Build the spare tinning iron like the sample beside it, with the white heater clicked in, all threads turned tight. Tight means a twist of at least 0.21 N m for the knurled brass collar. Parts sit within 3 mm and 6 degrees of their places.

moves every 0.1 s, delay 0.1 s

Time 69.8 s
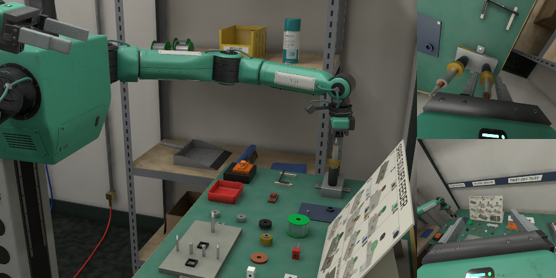C519 R448525441596529503502503400110e373588399 L600632586502600500513500599038e516569629

L499499501499445499500
L498499501499444499500
L498499501498445499500
L499499500498445499500
L499499501499444499500e500497495
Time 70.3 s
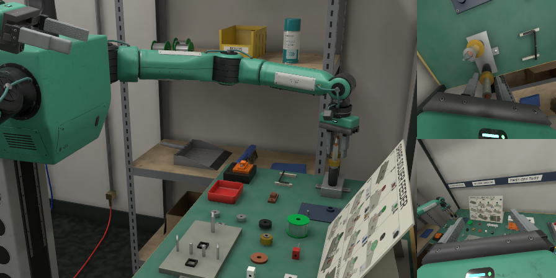C519 R448525441596529503502503400110e373588399 L600632587501600501426501567038e516569629

Re496499500 L499499501499444499500
L499499501499445498500
L498500501498446499500
L498499501498445499500
L499499501499444499500
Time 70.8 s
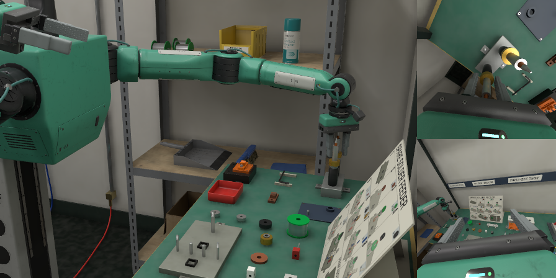C519 R448525441596529503502503400110e372588399 L600632586501600500403501474038e516568629

L499499501499445499500
L499499501499445499500
L499499501499446499500
L499499501499444498500
L499500501498445498500
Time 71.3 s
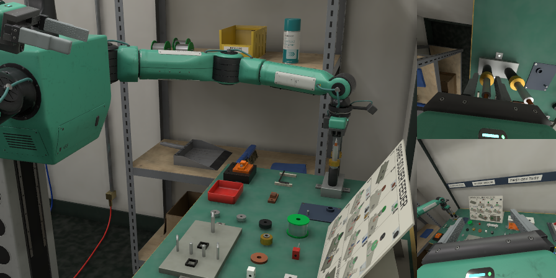C519 R448525441596529503502503400110e372588399 L600632587501600501471501404038e516568628

L499499501498445499500
L499499501499445499500
L499499501499445499500
L498499501498445499500
L498499501498445499500
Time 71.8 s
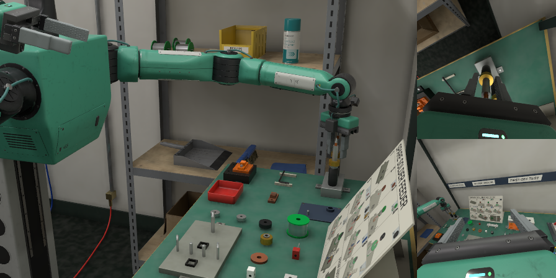C519 R448525441596529503502503400110e372588399 L600632587502600501565499424038e516569629

L499499501499448499500
L499499501499467500500
hold
hold
hold
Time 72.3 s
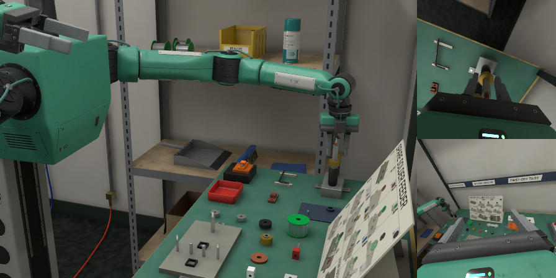C519 R448525441596529503502503400110e372588399 L600632587501600500599499483038e516569629

L499499501501523500493
L499499501501545500500
L499499500501555501493
L499499501501557501500
L499499501501556501493
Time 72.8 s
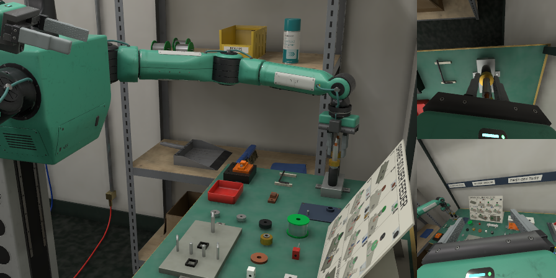C519 R448525441596529503502503400110e372588399 L600632587501600500583499445031e516569629

L499499501502556501500
L499499501502556501500
L499499501502557500500
L499499501502556500500
L499499501502557501500
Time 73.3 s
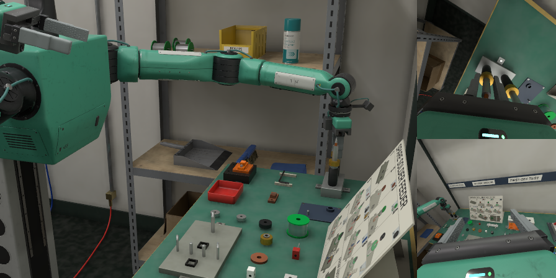C519 R448525441596529503502503400110e372588399 L600632586501600499487500401031e516569629

L499499501503555501500
L499499501502556500500
L499499502502557500500
L499499502502556500500
L499499502502556500500
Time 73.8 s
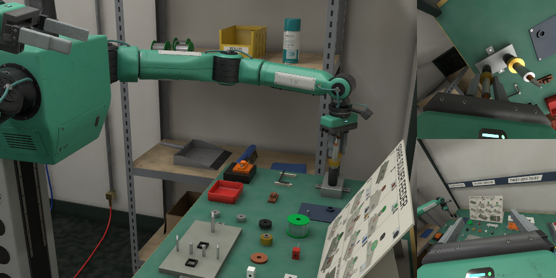C519 R448525441596529503502503400110e372588399 L599632586501600500408501460031e516569629

L499499502502556500500
L499499502502557501500
L500499502502557501500
L500499502502556501500
L500499502501552501500
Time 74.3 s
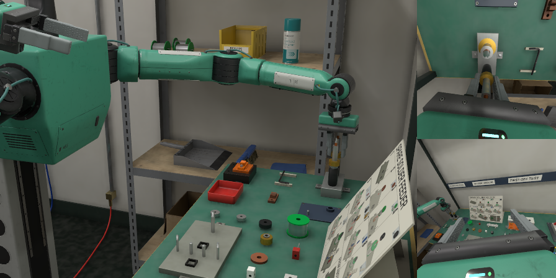C519 R448525441596529503502503400110e372588399 L599632586502600500418501558031e516569629

L500499502501533501500
L500499502501513501500
L500499502501503500500
hold
hold
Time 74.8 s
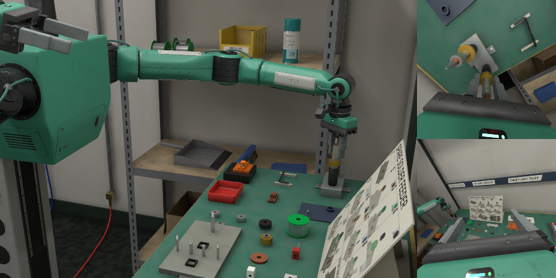C519 R448525441596529503502503400110e372588399 L599632586501600500455501590031e516569629

L500499501501511500500
L500499501501520500500
L500499501501516500500
hold
hold
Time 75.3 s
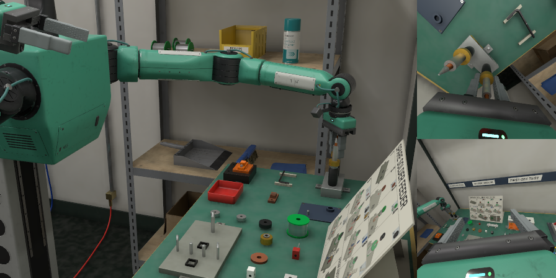C519 R448525441596529503502503400110e372588399 L600632587501600500472500596031e516569628

L499500501500501499515
hold
L499500501500501500500
hold
L498497501
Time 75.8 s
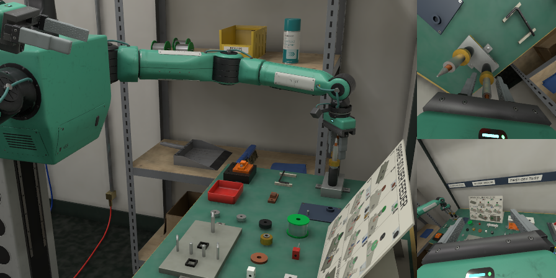C519 R448525441596529503502503400110e372588399 L600632587502600501473500596046e516569629

L498486501
L499472501
L499458501
L497451501
L495447502
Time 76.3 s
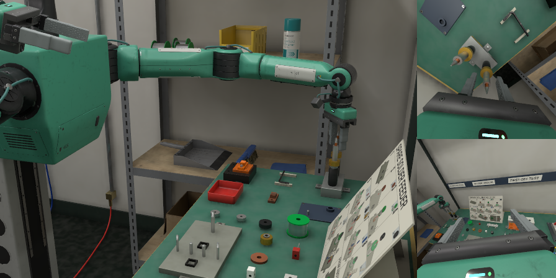C519 R448525441596529503502503400110e372588399 L600622587502600501474500596046e516564629

L491449504
L483459507
L475473509e493487528
L475486510e492491528
L480495508e494497520
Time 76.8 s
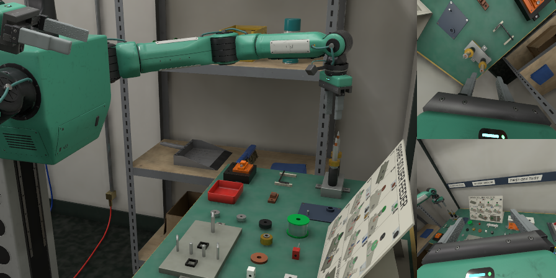C519 R448525441596529503503503400110e372588399 L593599589502600501474500597046e514553638

L488500504
L494500502
hold
hold
hold
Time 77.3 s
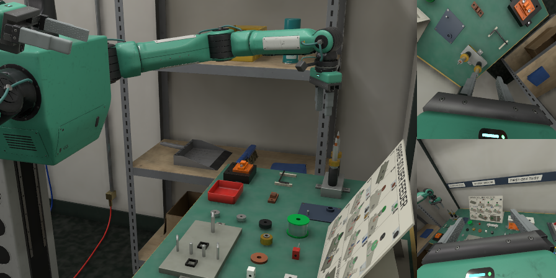C519 R448525441596529503502503400110e372588399 L588598591502600501474500597046e512552645

hold
hold
hold
hold
hold
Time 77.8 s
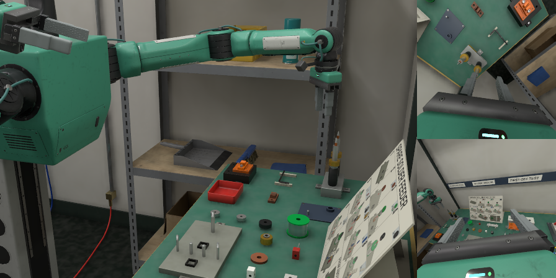C519 R448525441596529503502503400110e372588399 L588598591502600501474500597046e512552645

hold
hold
hold
hold
hold
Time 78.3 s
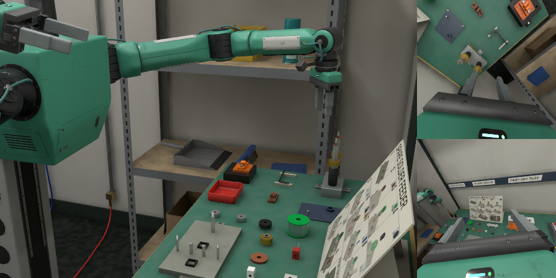C519 R448525441596529503502503400110e372588399 L588598591501600501474500597046e512552645

done
